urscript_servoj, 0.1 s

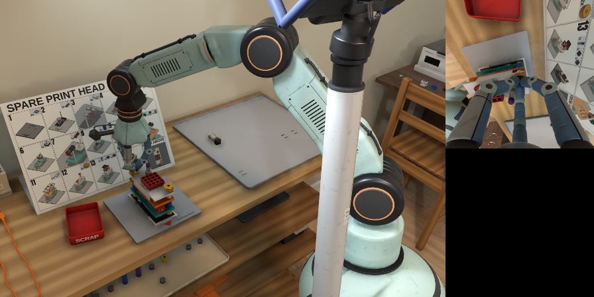R joints -32 32 79 -5 61 79, 475 303 124, 0 0 -100, 72 -70 0, 3, tips 0 -10 147, 7 6 147, -9 5 147. Torso joints 251. Base. Camera -354 725 826, 61 -54 -57, -63 -77 6
servoj([-0.5621, 0.5608, 1.3791, -0.0920, 1.0662, 1.3709])
rq_move(250)
set_thumb([0.000, -0.010, 0.147])
set_index([0.007, 0.006, 0.147])
set_middle([-0.009, 0.005, 0.147])
set_torso([0.251])
set_base([0.000, 0.000, 0.0000])

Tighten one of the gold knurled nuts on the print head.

servoj([-0.5648, 0.5557, 1.3787, -0.1012, 1.0752, 1.2641])
rq_move(246)
set_base([0.000, 0.000, -0.0003])
